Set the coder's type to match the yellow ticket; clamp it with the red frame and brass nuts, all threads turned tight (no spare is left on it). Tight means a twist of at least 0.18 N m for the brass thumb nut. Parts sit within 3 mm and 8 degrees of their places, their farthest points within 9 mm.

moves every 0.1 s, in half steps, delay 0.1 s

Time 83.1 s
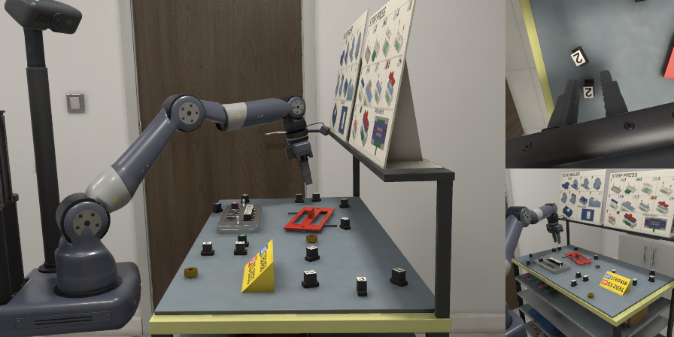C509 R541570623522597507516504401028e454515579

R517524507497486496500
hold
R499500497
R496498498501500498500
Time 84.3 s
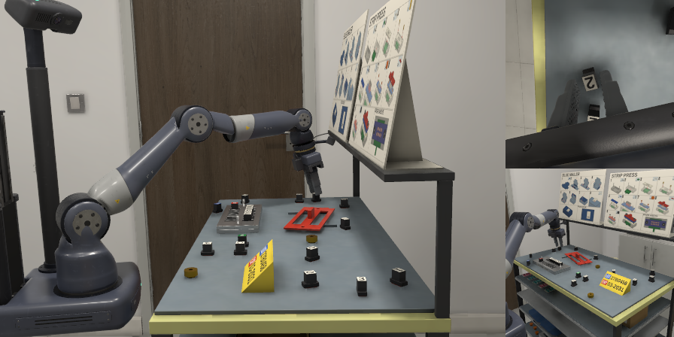C509 R546580626524597508530500405028e458520581

hold
hold
R497498496
hold
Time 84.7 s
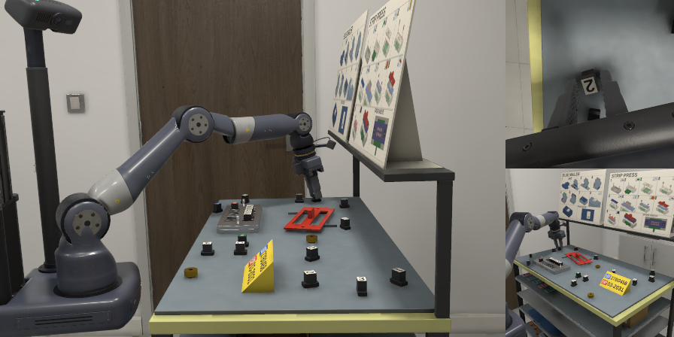C509 R546582626524597508530500405028e458520581

hold
R498498499500500500480
hold
hold
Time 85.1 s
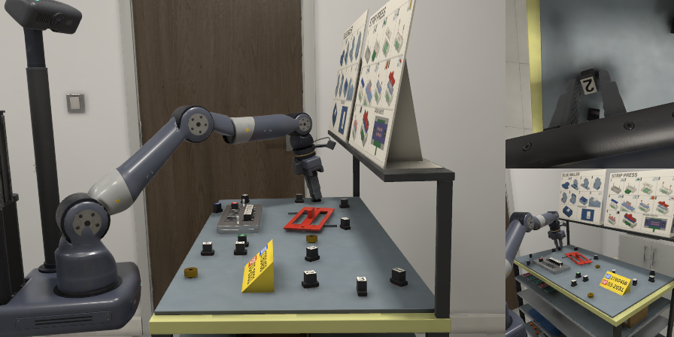C509 R546582626524597508530500405021e458520581

R499496497
hold
hold
R494486494497494501500
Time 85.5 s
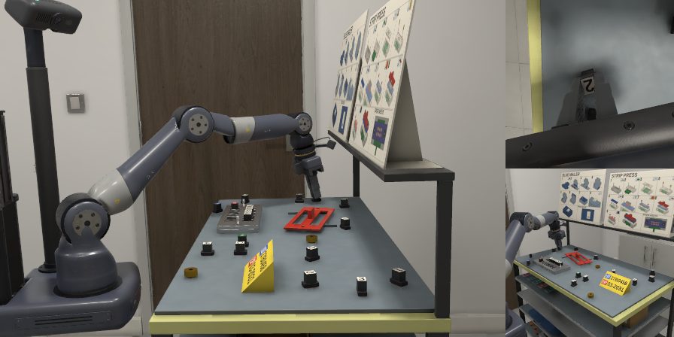C509 R547582626524597508530500405014e458520581

R484462487496484503500
R472446476494470503500
R460450464491454504500
R451466457487440507500
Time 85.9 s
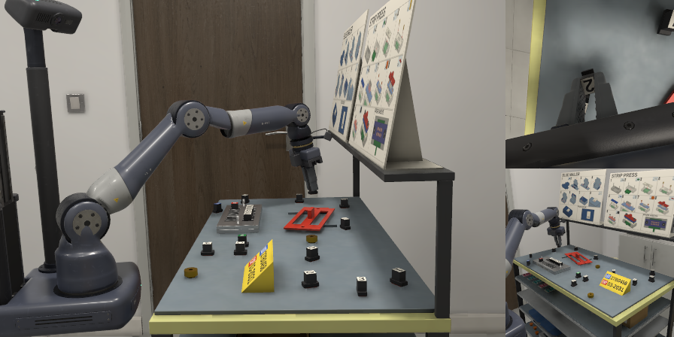C509 R543574622521597507545497411014e456517580

R445480451486432508500
R442488448486430508500
R442486448489430508500
R442484448491428509500
